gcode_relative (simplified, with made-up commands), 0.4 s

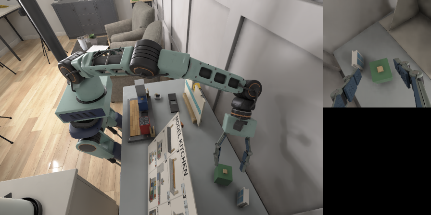R 573 -424 138, -26 -56 -78, -91 42 0, 80. Base. Camera 314 -602 698, 7 68 -73, 99 -16 -5

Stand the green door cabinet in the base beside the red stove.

G91 G1 X-5.9 Y-4.3 Z-15.8
